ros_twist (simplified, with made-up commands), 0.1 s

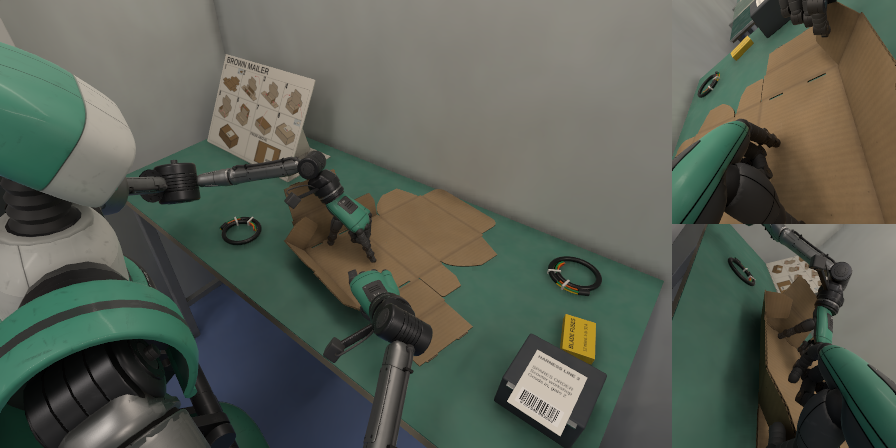R 467 -133 45, 27 29 -92, 19 92 35, 30, tips 16 16 107, 16 77 107, 6 44 74, -10 40 67, -21 39 60. L 559 41 13, 1 0 -100, -37 93 -1, 72, tips 15 13 123, 15 -104 124, 7 -44 74, -10 -41 66, -21 -39 59. Base. Camera 150 -533 668, 42 65 -63, 82 -57 -5

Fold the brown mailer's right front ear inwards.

right_twist: {linear: {x: 0.064, y: 0.061, z: 0.040}, angular: {x: -0.21, y: 0.13, z: 0.00}}
right_gripper: {position: 0.030}
right_thumb: {thumb_x: 0.000, thumb_y: 0.000, thumb_z: 0.000}
right_index: {index_x: 0.000, index_y: 0.000, index_z: 0.000}
right_middle: {middle_x: 0.000, middle_y: 0.000, middle_z: 0.000}
right_ring: {ring_x: 0.000, ring_y: 0.000, ring_z: 0.000}
right_little: {little_x: 0.000, little_y: 0.000, little_z: 0.000}
left_twist: {linear: {x: 0.000, y: 0.000, z: 0.000}, angular: {x: 0.00, y: 0.00, z: 0.00}}
left_gripper: {position: 0.071}
left_thumb: {thumb_x: 0.003, thumb_y: -0.009, thumb_z: 0.000}
left_index: {index_x: 0.012, index_y: -0.012, index_z: -0.010}
left_middle: {middle_x: 0.000, middle_y: 0.000, middle_z: 0.000}
left_ring: {ring_x: 0.000, ring_y: 0.000, ring_z: 0.000}
left_little: {little_x: 0.000, little_y: 0.000, little_z: 0.000}
cmd_vel: {linear: {x: 0.000, y: 0.000}, angular: {z: 0.00}}
